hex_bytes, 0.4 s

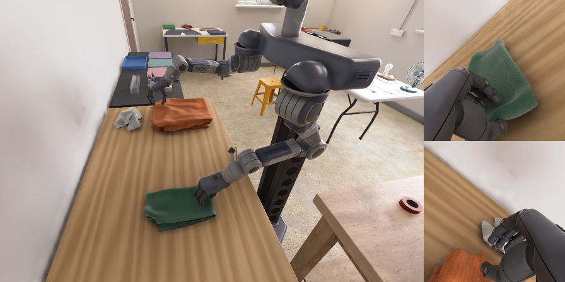R -271 524 979, -8 100 -2, -97 -9 -21, 30, tips 15 25 124, 21 69 125, 4 69 125, -12 70 122, -27 71 109. L 2 667 488, -15 99 -3, 97 16 16, 27, tips 15 -27 124, 21 -68 126, 4 -68 125, -13 -67 122, -28 -69 110. Base. Camera 1507, 2 62 78, 100 -4 0

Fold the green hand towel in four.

800800800800800800B0880080080080080080080080080080080080080080080080281D7CA7DD7FC801ACD7FC7F38007FF8278067F98108097FD7F88008067EA7F7800800800
